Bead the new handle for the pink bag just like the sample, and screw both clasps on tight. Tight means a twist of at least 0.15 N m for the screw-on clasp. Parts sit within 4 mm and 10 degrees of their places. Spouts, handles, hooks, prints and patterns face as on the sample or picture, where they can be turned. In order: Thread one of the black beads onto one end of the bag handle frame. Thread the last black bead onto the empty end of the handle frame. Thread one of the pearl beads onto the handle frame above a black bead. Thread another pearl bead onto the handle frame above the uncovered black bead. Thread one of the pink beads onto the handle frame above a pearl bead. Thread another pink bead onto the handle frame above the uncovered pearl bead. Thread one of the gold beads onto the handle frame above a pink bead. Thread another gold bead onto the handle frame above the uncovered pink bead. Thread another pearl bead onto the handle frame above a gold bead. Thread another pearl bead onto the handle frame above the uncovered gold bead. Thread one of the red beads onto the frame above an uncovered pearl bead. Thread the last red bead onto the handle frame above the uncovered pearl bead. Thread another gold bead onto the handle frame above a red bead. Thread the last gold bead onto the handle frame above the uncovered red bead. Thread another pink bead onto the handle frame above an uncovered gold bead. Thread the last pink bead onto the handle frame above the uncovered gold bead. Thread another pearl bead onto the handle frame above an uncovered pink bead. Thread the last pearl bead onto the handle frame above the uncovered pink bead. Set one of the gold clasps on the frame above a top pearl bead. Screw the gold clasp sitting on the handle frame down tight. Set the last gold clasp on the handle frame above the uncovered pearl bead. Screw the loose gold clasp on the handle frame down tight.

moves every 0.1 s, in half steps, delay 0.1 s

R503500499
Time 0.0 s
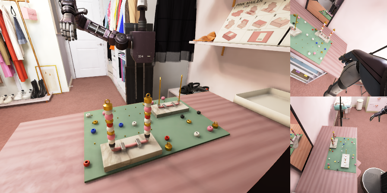C524 R410506441500600500524500403081t513490603i518589604m503590605r489590602l476588586e387482525

Rm500499500
Ri498500500m500484499r500491501l500498501
Ri496500500m500463488r500464495l502480506
Ri496500500m501453468r502446473l505455497
Ri497500500m502464463r502456456l506448473
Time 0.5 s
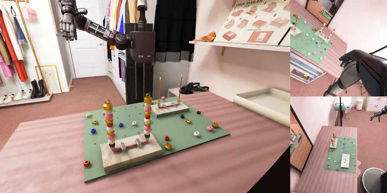C524 R410506441500600500524500403074t513490603i515589604m503563600r489566601l477576590e387482525

Rm502484473l504466460
Rm501496488
Rm500498494l500500488
Rm500499496r500500498l501500497
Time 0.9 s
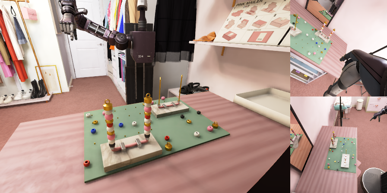C524 R410506441500600500524500403061t513489603i513589604m505537566r491533559l482532553e387482525

R502494501m500500497r500500498l501500498
R502480501e500482500
R503466499r500500498l500500499e500466500
R504460500l500500499e498460499
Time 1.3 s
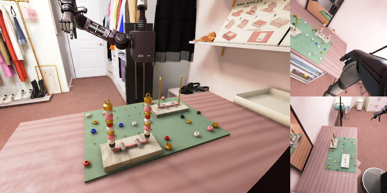C524 R410503441500600500524500403061t513489603i513589604m505537563r491533557l483532551e387479525

R504470500e498470499
Rl500501499
Rr500501499
hold
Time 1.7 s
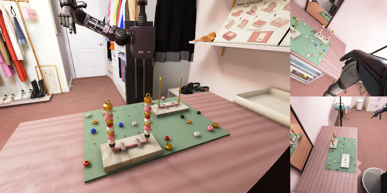C524 R410499441500600500524500403061t513489603i513589604m505537563r491533556l482533550e387475525

hold
hold
B505499504
B517497515
B533495529
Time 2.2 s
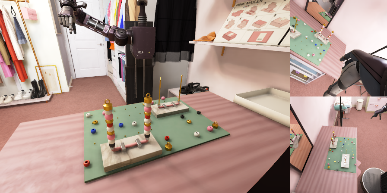C524 R411498440500600500525499403061t513489603i513589604m505537563r491534556l482533550e387475520

B546494540
R506504485 B552493544
B550493543
B541494535
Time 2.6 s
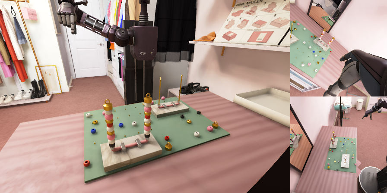C524 R427499409500600501536500407061t513489603i513589604m505537563r491534556l482533550e395475486

B526496523
hold
hold
hold
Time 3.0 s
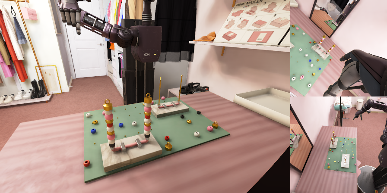C524 R436499397500600501541500409061t513489603i513589604m505537563r491534556l482533550e398475476

hold
hold
hold
hold
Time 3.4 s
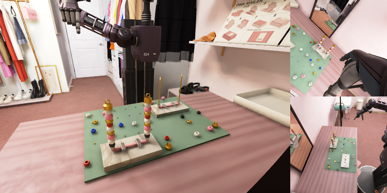C524 R435499398500600500541500409061t513489603i513589604m505537563r491534556l482533550e398475476

hold
hold
hold
hold
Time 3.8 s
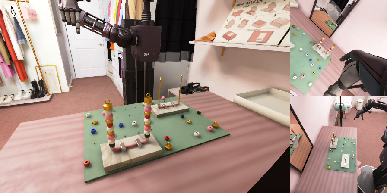C524 R435499398500600500541500409061t513489603i513589604m505537563r491534556l482533550e398475476

R503502499
R501510496501504496500
R500526489504508491500e492524488
R498544482508512486500e487542478
R502562473509516482500e486554471
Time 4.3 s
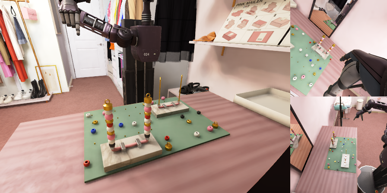C524 R435502397505600502538500408061t513489603i513589604m505537563r491534556l482533550e396479474

R513578466512518479500e489560463
R528590462516520476500e493568452
R547600458518520477500e499574442
R570606454520518478500e508576430
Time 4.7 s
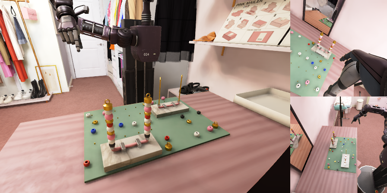C524 R439518390521597510526504404061t513489603i513589604m505537563r491534556l482533550e395492465

R593604455518514481500e519572419
R616600457517512485500
R633592462514508491500e547558402
R645580469512504496500
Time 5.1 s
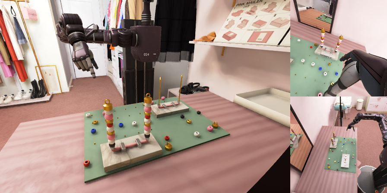C524 R458539382534592520518514403061t513489603i513589604m505537563r491534556l482533550e401506448

R651566478e573542402
R648550485500500504500e576504410
R638534492494498509500
R622524496490496513500
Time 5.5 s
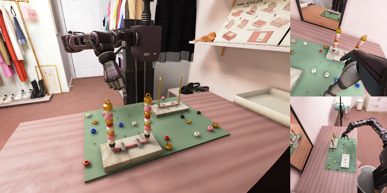C524 R488552377533592523518518403061t513489603i513589604m505537563r491534556l482533550e417510429

R604520498486496514500e575468439
R585510497483496515500
R566500496480498513500
R552500499482498512500
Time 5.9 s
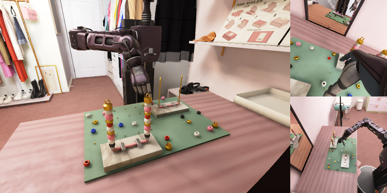C524 R506555376524596516519512402061t513489603i513589604m505537563r491534556l482533550e429506420

R538496496483498511500
R526494495486498508500
R516496498490500505500
R508496501495500502500
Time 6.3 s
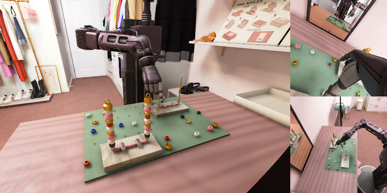C524 R514554374517598505520501402061t513489603i513589604m505537563r491534556l482533550e438506416

hold
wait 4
R503498503
hold
hold
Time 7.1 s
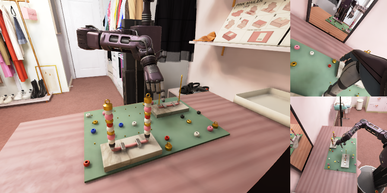C524 R515554374516599503520500402061t513489603i513589604m505537563r491534556l482533550e438506416

hold
R514500508500502500500t500508501i500493501
R532502512500504500500t500512501i500489501
R554506517500508500500t500514501i500485501
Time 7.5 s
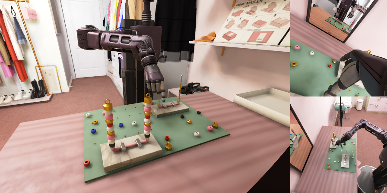C524 R517554375516599503519500402055t513494604i513585605m505537563r491534556l482533550e441506415

R565510519498512499500t500512500i500487500
R573514522498514499500t500512500i500487500
R573514522501514498500t500513500i500488500
R571516521501516498500t500506500i500496500
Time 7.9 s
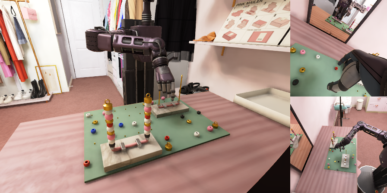C524 R530557378517599502511500401031t513509605i513568605m505537563r491534556l482533550e454508411

R571518521501518498500t501518497i501483497m500500498r500500498l500500499
R571520521498518499500t500502500i500497500m500499500r500500499l500500501
R570522519498518499500t500502500m500500501r500500501l500500501
R568526523498518499500i499505501m500500501r500500501
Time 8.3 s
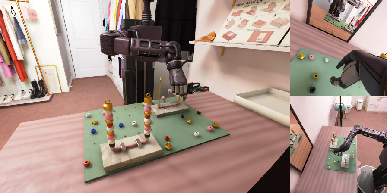C524 R544561382518598500499500400014t513521604i513557605m505536562r492534555l482533550e470512410

R568526524499518497500
R562526529499516497500t500499500
R558530533499514497500
R551534539501510498500
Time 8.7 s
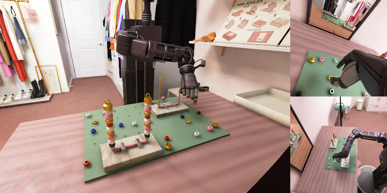C524 R557566387519598497487500401018t513518604i513560605m505537563r492534556l482533550e486511412

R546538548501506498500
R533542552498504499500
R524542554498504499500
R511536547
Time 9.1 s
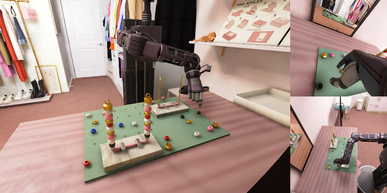C524 R565575396519598496482500402018t513518604i513560605m505537563r492534556l482533550e496513415

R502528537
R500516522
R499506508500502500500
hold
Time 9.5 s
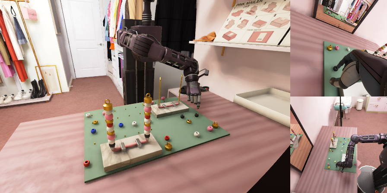C524 R566579402520598496481500402018t513518604i513560605m505537563r492534556l482533550e499513416

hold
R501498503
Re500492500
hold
